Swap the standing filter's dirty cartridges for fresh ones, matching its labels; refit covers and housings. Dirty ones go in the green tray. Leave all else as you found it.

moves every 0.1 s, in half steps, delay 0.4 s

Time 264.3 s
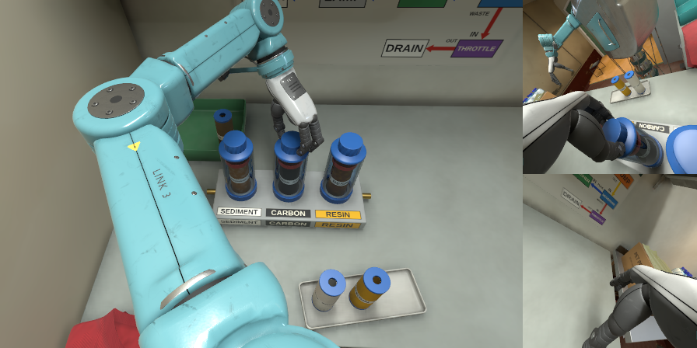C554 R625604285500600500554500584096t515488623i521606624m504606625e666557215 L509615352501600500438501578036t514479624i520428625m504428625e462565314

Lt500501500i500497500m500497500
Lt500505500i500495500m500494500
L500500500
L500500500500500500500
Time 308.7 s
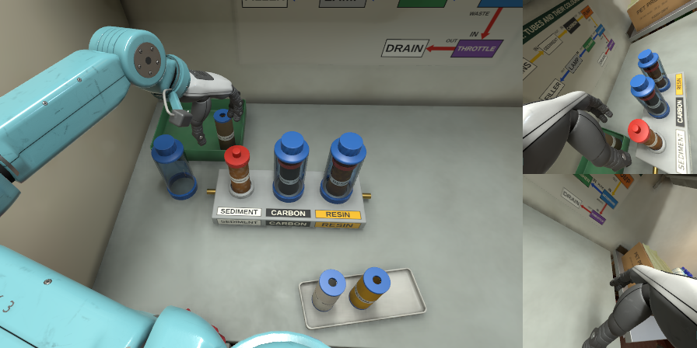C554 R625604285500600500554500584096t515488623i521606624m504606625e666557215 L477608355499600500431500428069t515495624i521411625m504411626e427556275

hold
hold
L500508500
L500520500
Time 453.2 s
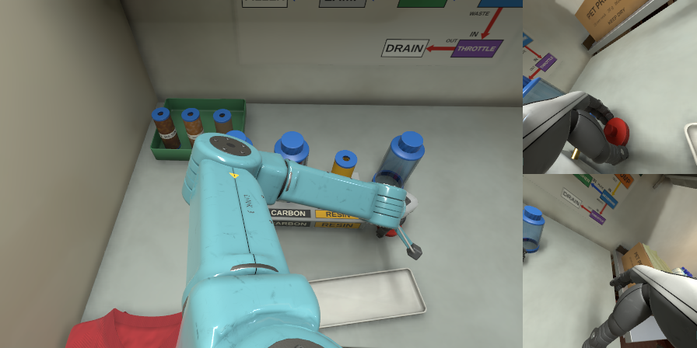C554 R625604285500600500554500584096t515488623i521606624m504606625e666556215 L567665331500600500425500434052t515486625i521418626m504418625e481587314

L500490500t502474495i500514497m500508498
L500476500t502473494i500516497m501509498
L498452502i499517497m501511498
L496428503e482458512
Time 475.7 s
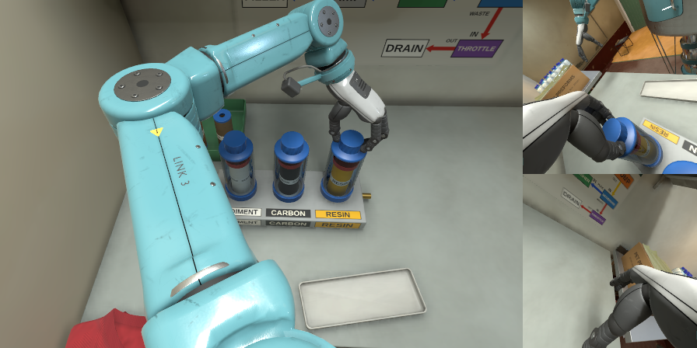C554 R625604285500600500554500584096t515488623i521606624m504606625e666556215 L537614351500600499414500551037t515479624i521426625m504428625e466562316

L500500500500580502500t500499500i500499500m500499500
L500500500500550502500t499500500i500498500m500498500
L500500500502522502500t500501500i500498500m500497500
Lt499501500i500497500m500497500
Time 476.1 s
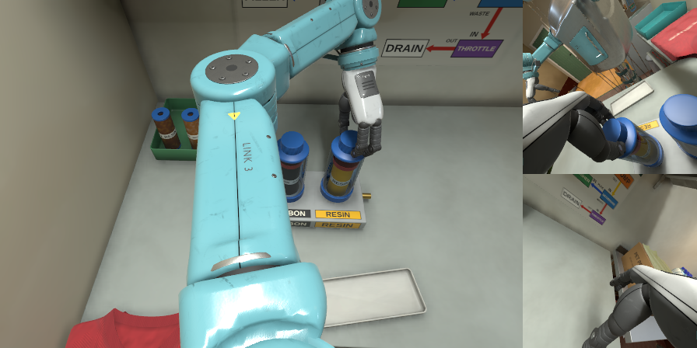C554 R625604285500600500554500584096t515488623i521606624m504606625e666556215 L537614350501600500476500597037t515480624i521427625m504429625e489563322

Lt499503500i500496500m500496500
Lt499504499i500496500m500495500
Lt499504500
Lt500502500
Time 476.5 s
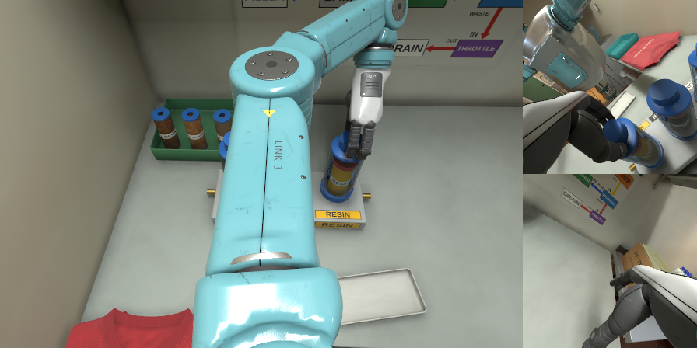C554 R625604285500600500554500584096t515488623i521606624m504606625e666556215 L537614350500600499507501600042t516482624i521425625m504426625e499562322

L500500500500484500500
L500500500500460500500e468496500
L498502500500432500500
L498500502500408500500
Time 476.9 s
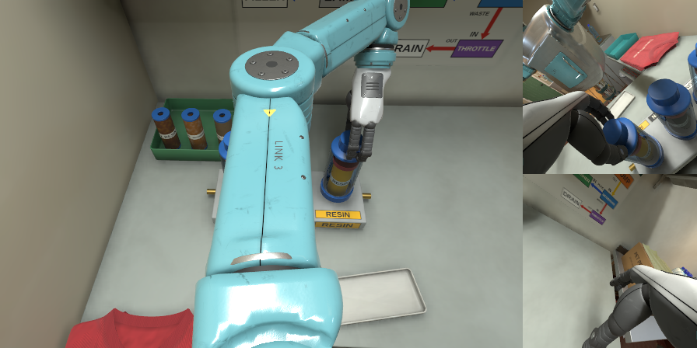C554 R625604285500600500554500584096t515488623i521606624m504606625e666556215 L538614350500600500507500600050t515486624i521421625m504421625e499562322

L500500500500394498500
L500500500500390498500e386500474
L500498500500390498500
L500498500500390498500
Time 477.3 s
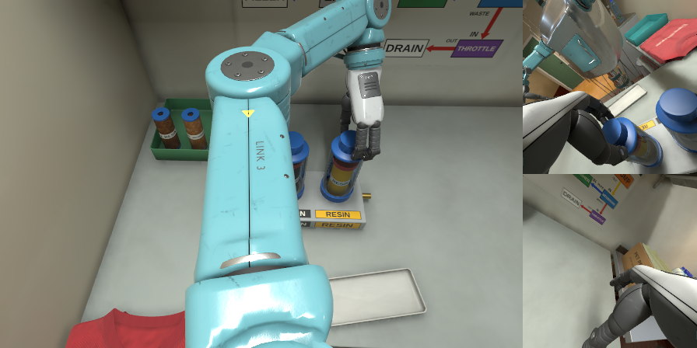C554 R625605285500600500554500584096t515488623i521606624m504606625e666556215 L538614350499600500479500598051t515487624i521421625m504421625e492562322

L500500500500394498500
L500500500500400498500
L500498500500406498500
L500498498500410498500
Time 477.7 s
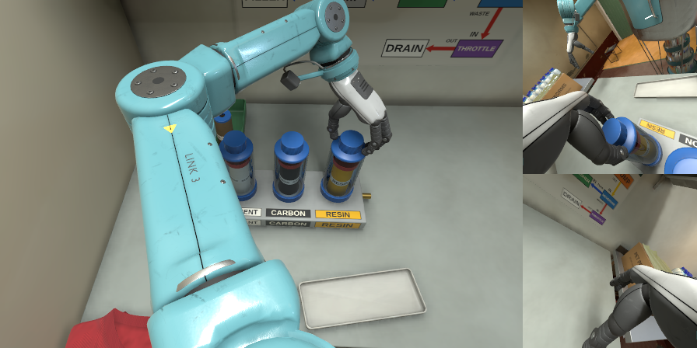C554 R625604285500600500554500584096t515488623i521606624m504606625e666556215 L537614350499600500411499545051t515486624i521421625m504421625e470563317

L500498498500414498500e478486485
L500500498500416498500
L502500500500414498500
L500500502500410500500
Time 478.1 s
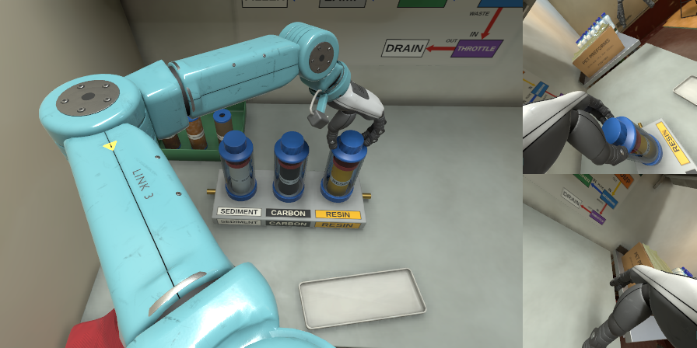C554 R625604285500600500554500584096t515488623i521606624m504606625e666556215 L537614350499600500403499475051t515486624i521421625m504421625e455561309

L502498502500402500500
L502498502500394498500
L502500502500390498500
L500500502500392500500t500496500i500503500m500503500
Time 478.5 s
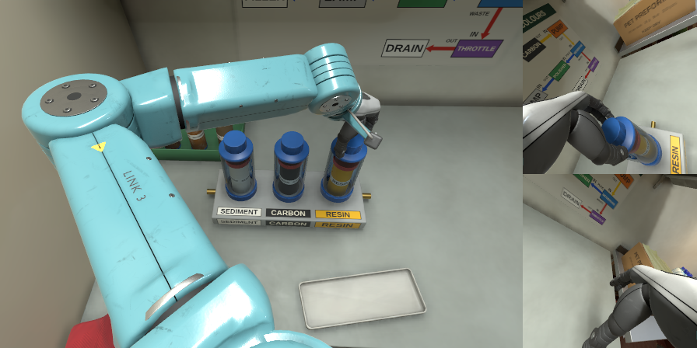C554 R625604285500600500554500584096t515488623i521606624m504606625e666556215 L537614350500600500436499423051t515486624i521421625m504421625e452559308

L500500500500408502500t500494500i500505500m500504500
L500500498500430502500m500504500e566504522
L500502500500460502500t500496500i500504500m500504500
L500502500500492502500t500501500i500500501m500499500
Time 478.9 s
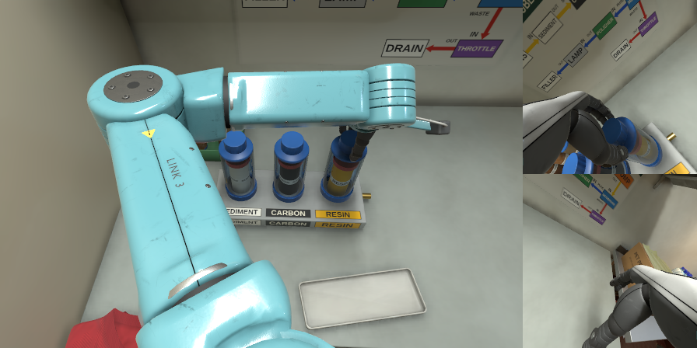C554 R625604285500600500554500584096t515488623i521606624m504606625e666556215 L537614350501600500498500400051t515486624i521421625m504421625e464562314

L500500498500528500500t501490498i500507499m500502500
L498500500500558500500t502475493i499516496m500507498
L498500500500586500500t503465488i499524493m500511497
L498500500500602500500t502469490i499521494
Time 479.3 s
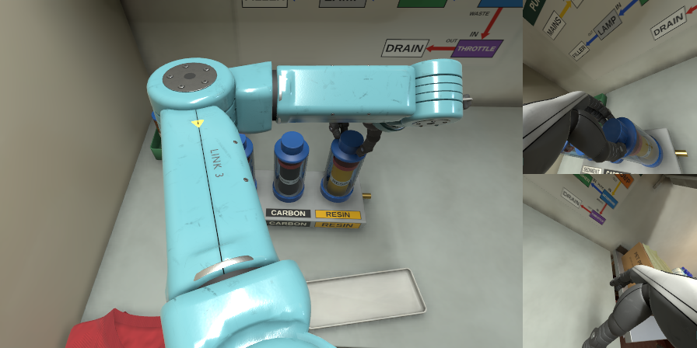C554 R625605285500600500554500584096t515488623i521606624m504606625e666556215 L538614351500600500548500412040t515481624i521425625m504426625e477563319

L498500500500608500500t501471491m501510498
L500500500500608500500t501474493i499518496m501509498
L500500500500602500500t500479495i499516497m501507499
L498502500498594500500t500483496i500513498m500506499e470488480
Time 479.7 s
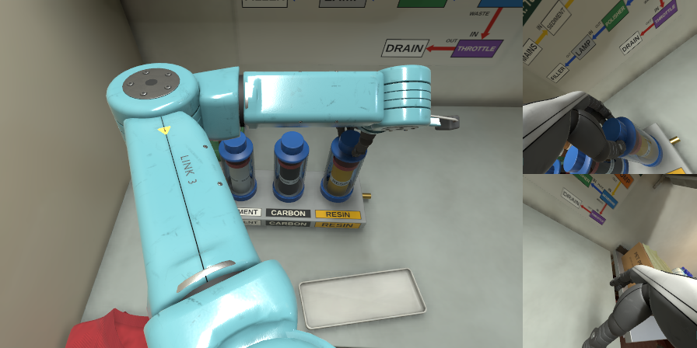C554 R625604285500600500554500584096t515488623i521606624m504606625e666556215 L538614350500600500512500401036t516478623i521427625m504427624e467562316

L498502500498588500500t499488497i500510498m500504499
L500502502500584498500t499492498i500507498m500503499
L500502502500584498500t499495499i500505499m501502499
L500500500500588500500t499492499i500506499
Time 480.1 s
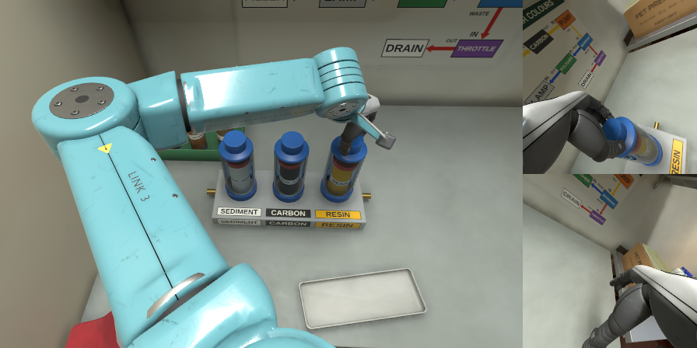C554 R625604285500600500554500584096t515488623i521606624m504606625e666556215 L537614350499600500433499426036t516477624i521426625m504427625e453561308

L500500500500594500500t500487498i499509499m501504500
L500502500500600500500t501481496i499513498m500506499e564510536
L502502500502606500500
L502502500502610500500t500484496i499512497
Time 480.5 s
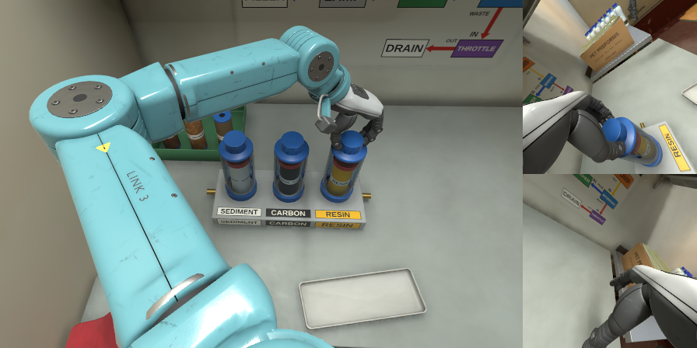C554 R625604285500600500554500584096t515488623i521606624m504606625e666556215 L537614350500600499402500479037t515479624i522426625m504426625e453560308

L502502500500612500500t500487497i500510498m500505499
L502502498500612502500t499489498i500508498m501504499e615496530
L502502498502610502500t499490498i500507499m501503499
L502500498502598502500t500495500i499503500m500501500
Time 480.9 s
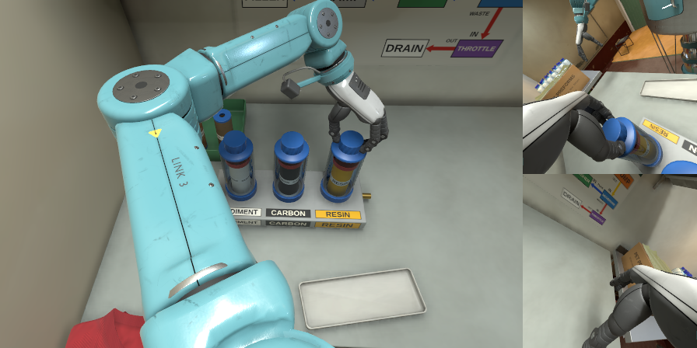C554 R625604285500600500554500584096t515488623i521606624m504606625e666556215 L537614350500600500409500542036t516478624i521427626m504427625e466562315

L500500500502580502500t500499500i499499500m499499500
L500500500502552502500t500500499i500498500m499498500
Lt499500500i500498500m500497500
L502502500500488502500t499501500i500497500m500497500
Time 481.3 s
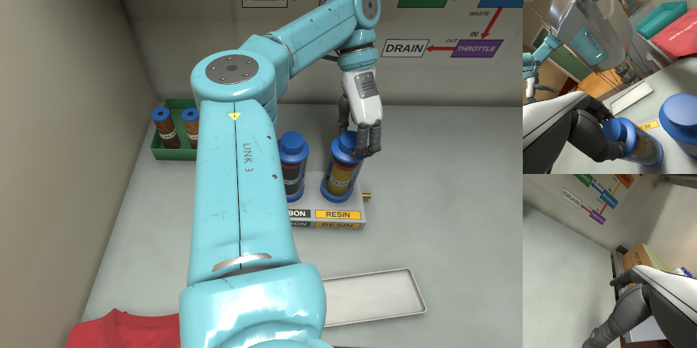C554 R625605285500600500554500584096t515488623i521606624m504606625e666556215 L537614350501600500476500597037t516480624i522428625m504427625e489563322

L500500500500456502500t499503500i500496500m500496500
L498500500502424502500t499505500i500495500m500496500e432502496
L498500500502404500500t499504500
L498500500500394500500
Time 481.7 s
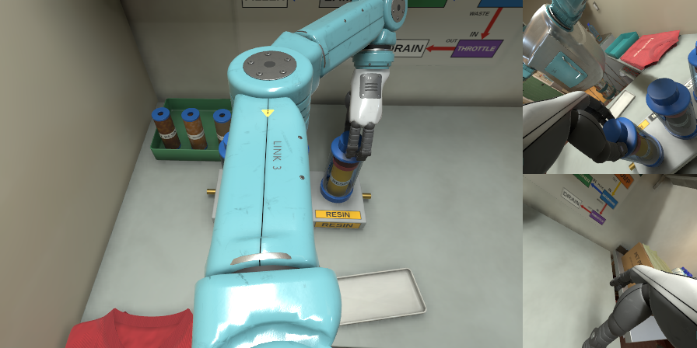C554 R625604285500600500554500584096t515488623i521606624m504606625e666556215 L538614350501600500505500600042t517482624i521425626m504425625e498562322

L498500500500390500500e388498474
L500500500500390498500
L500500500500390498500
L500500500500394498500
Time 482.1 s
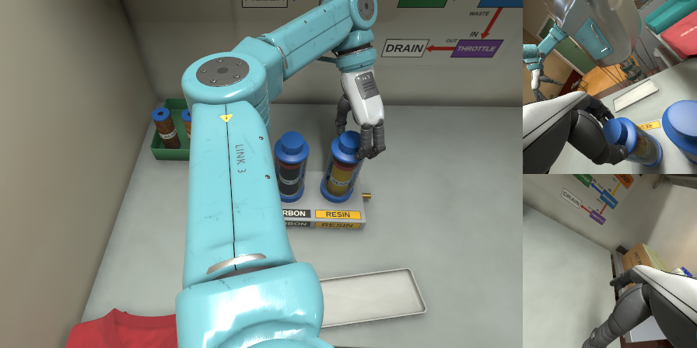C554 R625604285500600500554500584096t515488623i521606624m504606625e666556215 L537615350499600500450499586050t515486624i521420626m504421625e486563321

L500498500500400498500
L500498498500406498500
L500500498500412498500e465482477
L500500498500414498500
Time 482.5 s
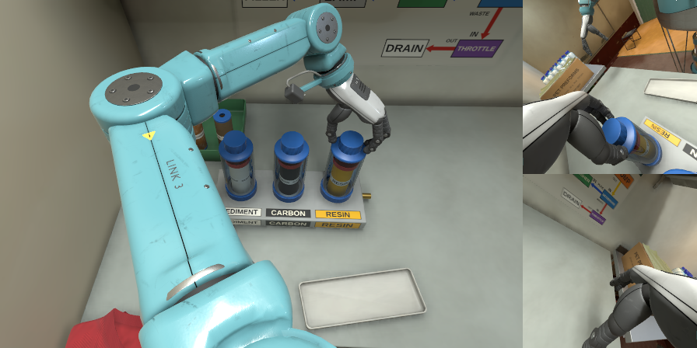C554 R625604285500600500554500584096t515488623i521606624m504606625e666556215 L537615351499600500403499524051t515486624i521420626m504421625e464563315

L500500498500414498500
L502500500500414500500
L502500502500410500500e526514517
L502498502500400498500
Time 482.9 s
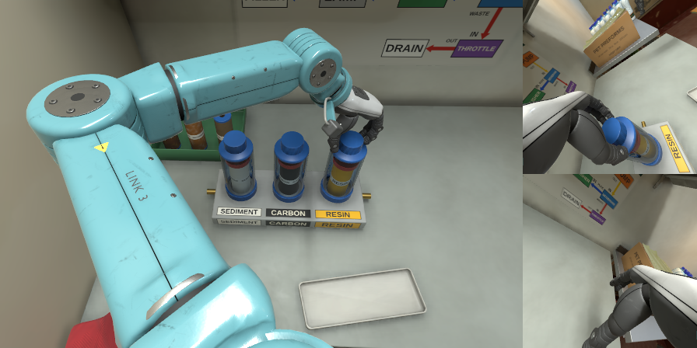C554 R625604285500600500554500584096t515488623i521606624m504606625e666556215 L537615350499600500410499457051t515486624i521420626m504421625e453560308

L500500502502392498500
L500500502502390500500
L502500502500396500500t500494500i500505500m501504500e590508539
L502500500500412502500m501505500
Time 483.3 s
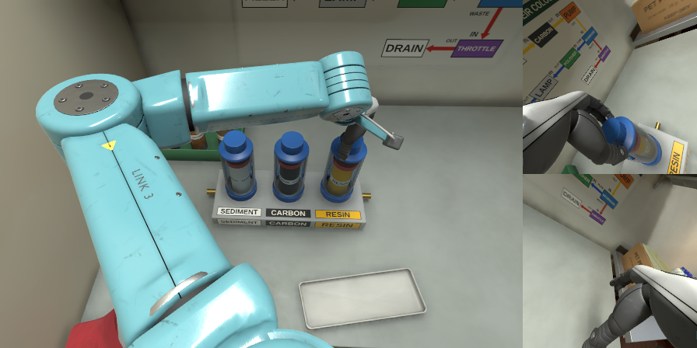C554 R625604285500600500554500584096t515488623i521606624m504606625e666556215 L537615350499600499446499416051t515486624i521420626m504421625e454560309

L500498500500438502500t500494500i500505500m500505500
L498500500500468502500t500496500i500505500m500505500
Lt500492499i500506499m500502500
Lt502478495i499514497m500506498
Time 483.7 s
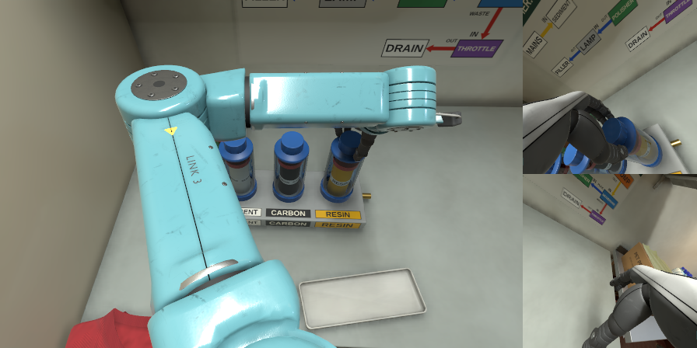C554 R625604285500600500554500584096t515488623i521606624m504606625e666556215 L537615350501600500521500402049t515485624i521421626m504421625e469564317

Lt503468490i499520494m500509497
L500500500500510500500t502474493i499516496m500507498
L500500500500534500500t502477494m500508498
L498500500500562500500t501480495i500514497m500506498e444486483
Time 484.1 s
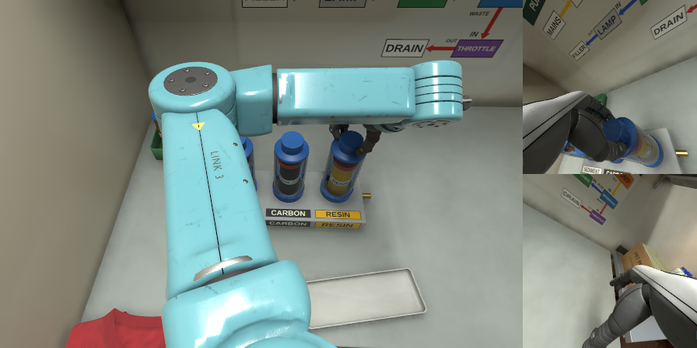C554 R625604285500600500554500584096t515488623i521606624m504606625e666556215 L537614350500600500548500412038t515480624i521427625m504427625e477564319

L498500500498588500500t501484496i500512498m501505499
L500502500498604500500t500487497i500510498m501504499
L500502500500610500500t500489498i499508499m500503500
L500502498500606498500t500489498
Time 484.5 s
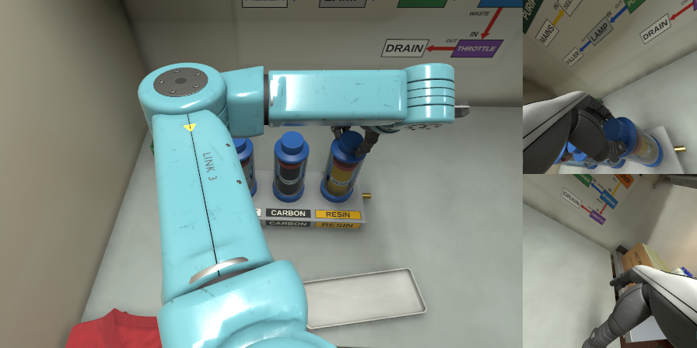C554 R625604285500600500554500584096t515488623i521606624m504606625e666556215 L538614350500600500538500408036t516478624i521427625m504427625e474564318

L500502498498598498500
L500502500498592500500t500491498i500508498
L500502500500588500500t500491499m501503499
L500502500500584498500i500507499e505494505
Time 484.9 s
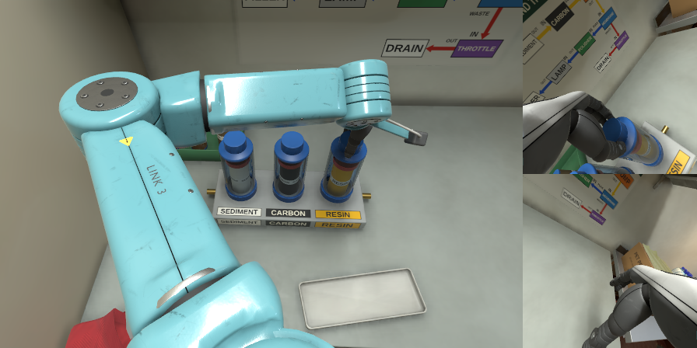C554 R625604285500600500554500584096t515488623i521606624m504606625e666556215 L537615350499600500469500405037t516479624i521427625m504427625e458561311

L500502500500584500500t500489498i500508499m501503499
L500500500500588500500t500487497i500509498m500504499
L500502500500592500500i500509498
L500502500500598500500t500488498
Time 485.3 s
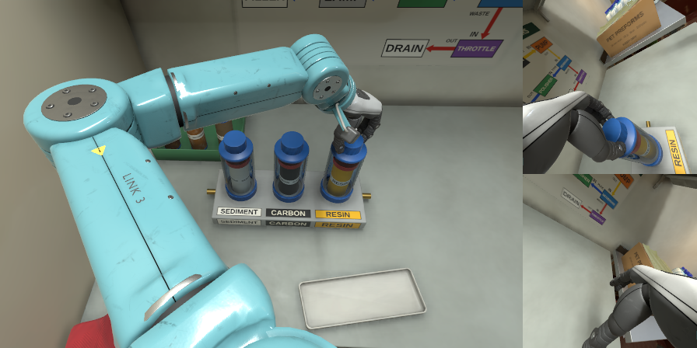C554 R625604285500600500554500584096t515488623i521606624m504606625e666556215 L537615350500600500412500453037t515480624i521427625m504427625e452560307

L500502498500606500500t500487498
L500502498500610500500t500486497i499510498
L500502500502610500500e606498535
L500500500502610502500t501486497
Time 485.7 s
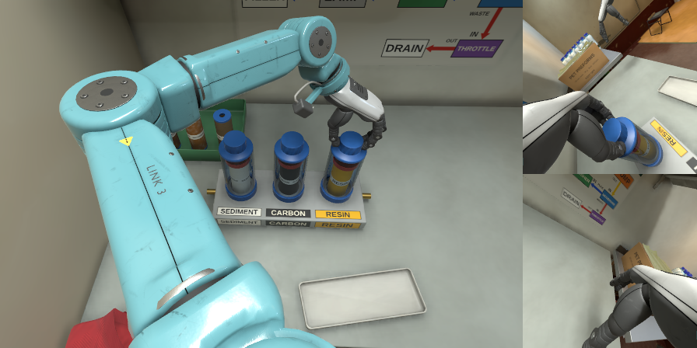C554 R625604285500600500554500584096t515488623i521606624m504606625e666556215 L537615351500600500401500516037t515479624i522427625m504427625e458561312

L500500498502610502500t501488498i500507499
L500502498500596502500t500495500i500503500m500501500
L500500500502576502500t499500500i500499500m500499500
L500500500502548502500t499500500i500498500m500498500
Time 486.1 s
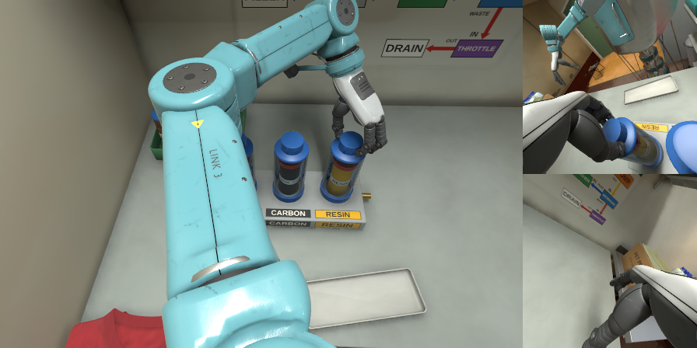C554 R625604285500600500554500584096t515488623i521606624m504606625e666556215 L537615351501600500442501582037t515479624i521427625m504427625e478564320

Lt500501500i500498500m500497500
L500502500502484502500t499501500i500497500m500497500
L500502500502450502500t499503499i500495500m500495500e460498499
L498500502502422500500t500504499
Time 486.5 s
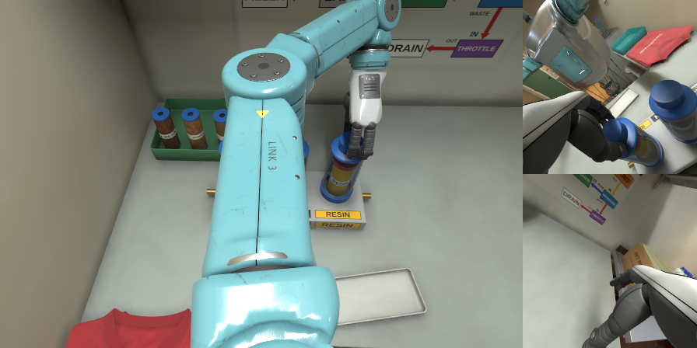C554 R625605285500600500554500584096t515488623i521606624m504606625e666556215 L537615350501600499498501600039t515481625i521427625m504428625e497563322

L498500502502402500500t500503500i500497500m500497500
L498500500500392500500
L500500500500390498500e388498474
L500498502500390498500
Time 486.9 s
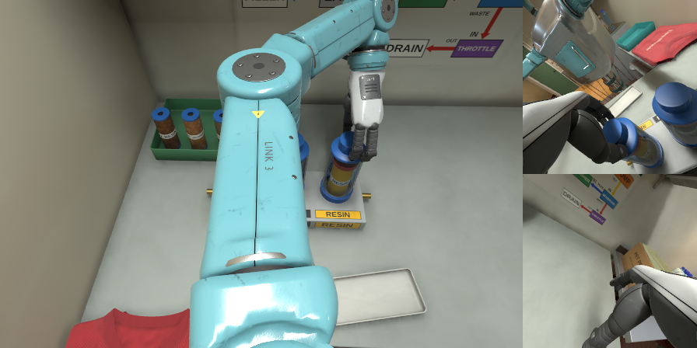C554 R625604285500600500554500584096t515488623i521606624m504606625e666556215 L538615350500600500482500598047t514484624i521423625m504423625e495563322

L498498500500390498500t501499500
L498500500500394498500
L500500500500400498500
L502498500502406498500
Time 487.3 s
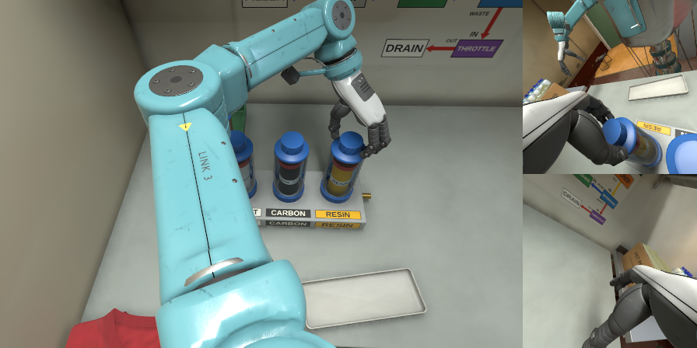C554 R625604285500600500554500584096t515488623i521606624m504606625e666556215 L537615350499600500425499566051t515487624i521421625m504421625e474564318

L500498500502412498500
L500498498500416498500
L500500498498416498500
L502500500500414498500
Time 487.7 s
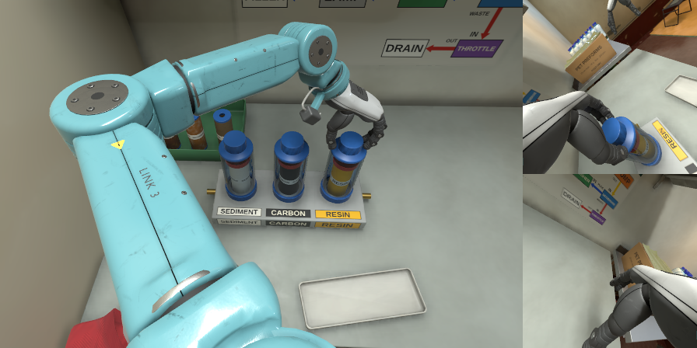C554 R625604285500600500554500584096t515488623i521606624m504606625e666556215 L537615350499600499401499486050t515486624i521421625m504421625e456561310

L502500502500408500500
L502498502500398500500
L502498502500392500500
L502500502502390500500e583510543
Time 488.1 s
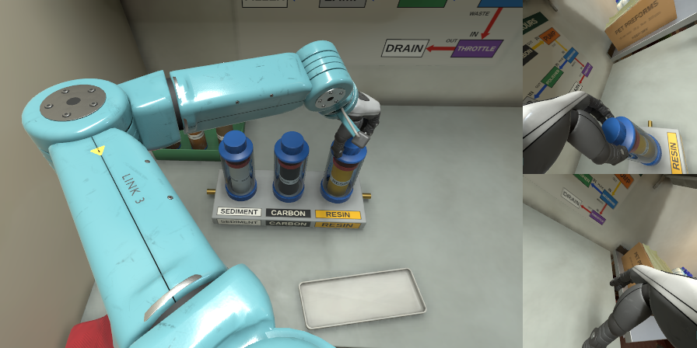C554 R625604285500600500554500584096t515488623i521606624m504606625e666556215 L537615350500600499428499431050t515486624i521421625m504421625e452560307

L500500502502398500500t500495500i500505500m500505500
L500500502500414502500e577504530
L500502500500438502500t500495500i500505500m500505500
L500500500500468502500t500496500i500504500m500504500
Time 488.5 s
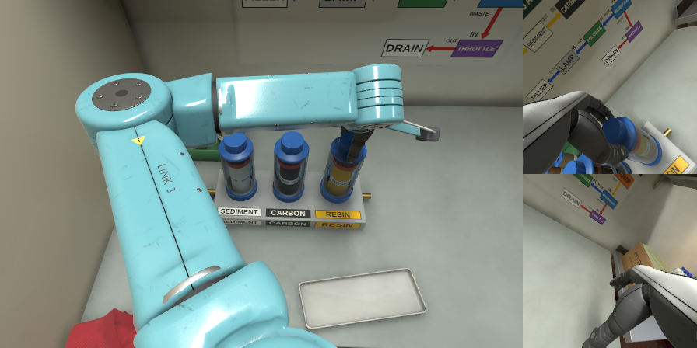C554 R625604285500600500554500584096t515488623i521606624m504606625e666556215 L537615350501600499494499400050t515486624i521421625m504421625e461563313

L500500498500502500500t500495499m500501500
L498500498500538500500t501480495i499513497m501505498
L498500500500568500500t503468490i499521494m501510497
L498500500498592500500t502472491
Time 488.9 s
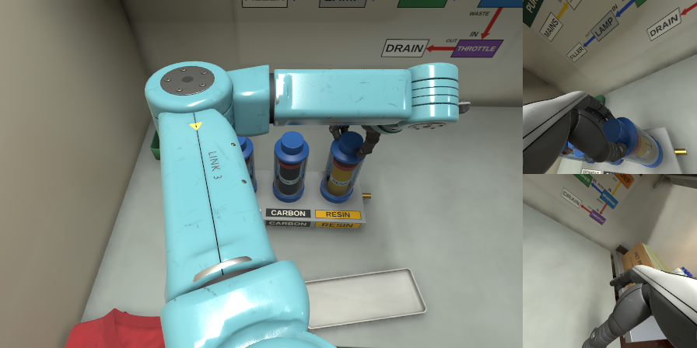C554 R625605285500600500554500584096t515488623i521606624m504606625e666556215 L538615351500600500545500411041t515482624i521425625m504426625e476564319

L498500500500606500500t501474493m500510498
L500500500500610500500t500477494i499516496m500508498e419482458
L500500500500606500500t500481495i499514497m500507498
L498500500500598500500t500485497i500511498m500505499
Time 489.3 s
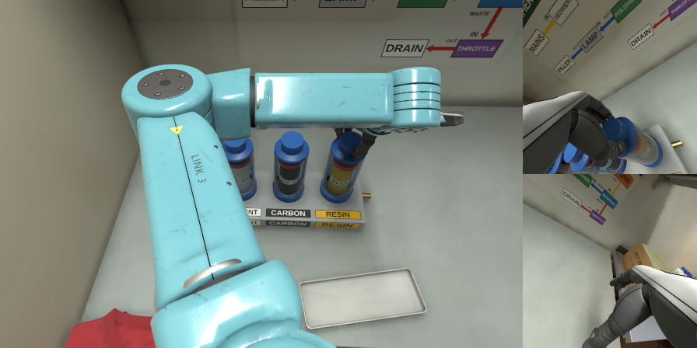C554 R625604285500600500554500584096t515488623i521606624m504606625e666556215 L538615350500600500516500401036t516478624i521427625m504427625e471564317

L498502500500592500500t499488498i500509499m501504499
L498502500500586498500t499491499i500508499m501503500
L500500500498584498500t499492499i500507499
L500502502498586500500t500493499i500506499
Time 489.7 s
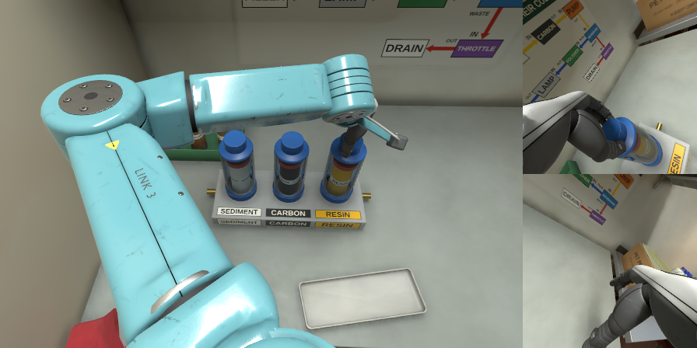C554 R625604285500600500554500584096t515488623i521606624m504606625e666556215 L538615350499600500450499414036t516478624i521427625m504428625e455561309

L500502502500588500500t500494499i500505499m500503499
L500502500500592500500t500495499e547510528
L500502500500598500500m500502499
L500502500500606500500t500493499
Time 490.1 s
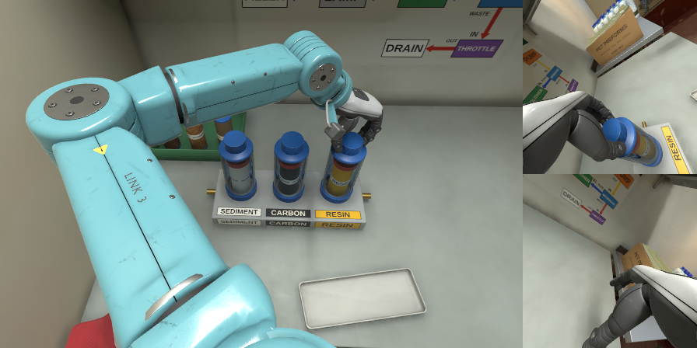C554 R625604285500600500554500584096t515488623i521606624m504606625e666556215 L537615350500600499405500468037t515479624i521427625m504427625e452560308

L500502500500610500500t500489498i499507499m500503499e602506541
L500502500502610500500t500487497i499509498m500504499
L500500500502610500500t500486497
L502500500502608502500t500489498i500508499
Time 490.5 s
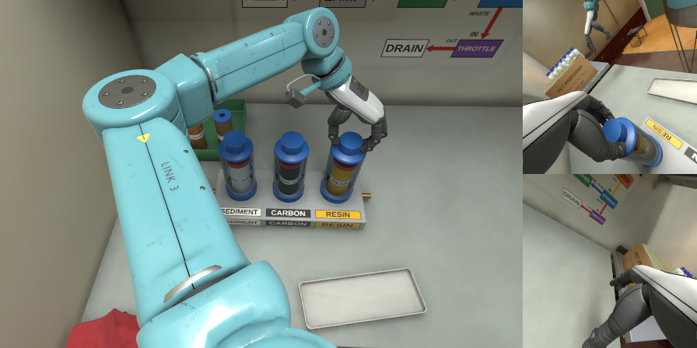C554 R625604285500600500554500584096t515488623i521606624m504606625e666556215 L537615350500600499407500537038t515480624i522427625m504427625e462563314

L502500500502594502500t500496500i500503500m500501500
L502500498502574502500t500501500i500499500m500499500e566488504
L500500500502544502500i500498500m500498500
L500500500t499501500i500497500m500497500
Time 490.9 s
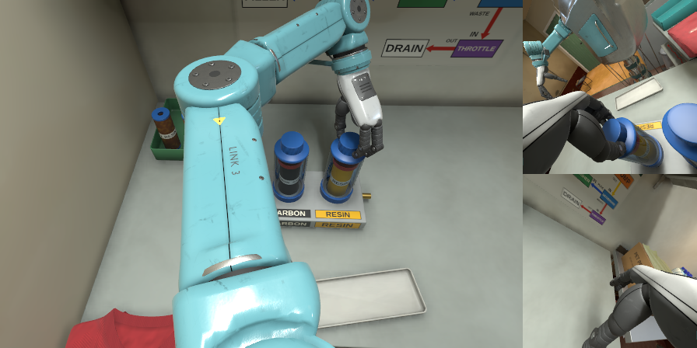C554 R625604285500600500554500584096t515488623i521606624m504606625e666556215 L537615350501600500462501592037t515480624i521428625m504428625e484564321

Lt499501500i500497500m500497500
Lt499504500i500495500m500495500
Lt498504500
L500500502500500500500t499503500i500497500m500497500
